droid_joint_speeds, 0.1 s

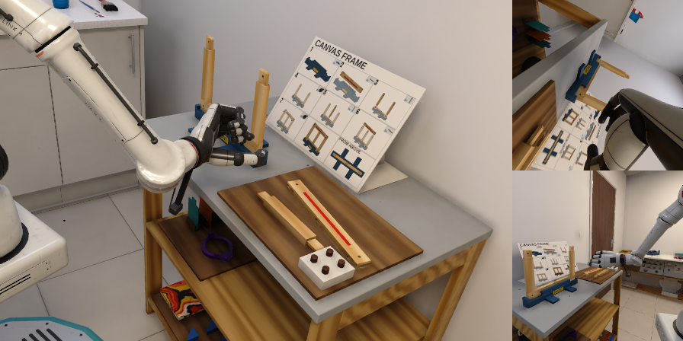R joints 53 7 135 -45 -80 -23, 562 -307 134, 84 -51 -16, 53 85 7, 31, tips 22 29 161, 23 101 159, 9 62 106, -14 57 94, -30 55 85. Torso joints 374. Base. Camera -251 -862 671, 70 48 -52, 61 -79 10

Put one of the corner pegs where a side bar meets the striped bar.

[0.15, 0.01, -0.04, -0.03, 0.19, 0.11, 0.84, 0.013, 0.057, -0.034, 0.003, -0.030, 0.001, 0.000, 0.000, 0.000, 0.000, 0.000, 0.000, 0.000, 0.000, 0.000, 0.000, 0.000, 0.000, 0.00]
